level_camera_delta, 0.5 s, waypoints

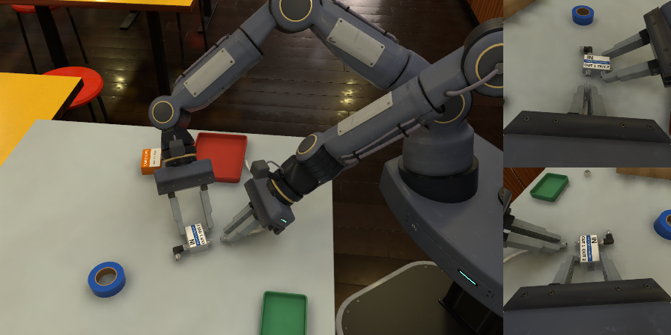R -112 685 574, 23 67 -70, -95 0 -31, 44. L -39 684 554, -71 66 -22, -30 -1 95, 10. Camera 704, 0 68 73, 100 0 0

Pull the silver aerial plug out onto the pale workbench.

R500500500500501501490 L511499502499500501490
